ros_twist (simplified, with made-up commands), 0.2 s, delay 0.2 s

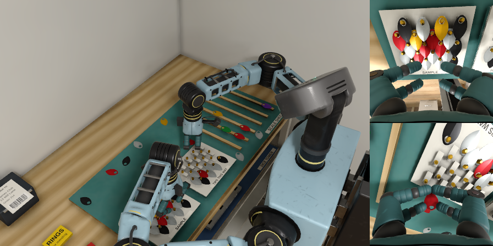R 448 -146 56, -2 -2 -100, -40 92 -1, 0, tips 19 -7 108, 19 7 108, -19 16 108, -19 -17 108. L 383 124 77, 0 0 -100, -15 -99 0, 29, tips 19 22 109, 19 -23 110, -19 -22 109, -19 22 109. Base. Camera 6 647 1023, 37 -62 -69, -87 -50 -2

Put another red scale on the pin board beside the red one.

right_twist: {linear: {x: -0.081, y: 0.074, z: -0.031}, angular: {x: 0.02, y: -0.02, z: -0.54}}
right_gripper: {position: 0.000}
right_thumb: {thumb_x: 0.000, thumb_y: 0.000, thumb_z: 0.000}
right_index: {index_x: 0.000, index_y: 0.000, index_z: 0.000}
right_middle: {middle_x: 0.000, middle_y: 0.000, middle_z: 0.000}
right_ring: {ring_x: 0.000, ring_y: 0.000, ring_z: 0.000}
left_twist: {linear: {x: 0.000, y: 0.002, z: 0.001}, angular: {x: 0.00, y: 0.00, z: 0.00}}
left_gripper: {position: 0.029}
left_thumb: {thumb_x: 0.000, thumb_y: 0.000, thumb_z: 0.000}
left_index: {index_x: 0.000, index_y: 0.000, index_z: 0.000}
left_middle: {middle_x: 0.000, middle_y: 0.000, middle_z: 0.000}
left_ring: {ring_x: 0.000, ring_y: 0.000, ring_z: 0.000}
cmd_vel: {linear: {x: 0.000, y: 0.000}, angular: {z: 0.00}}
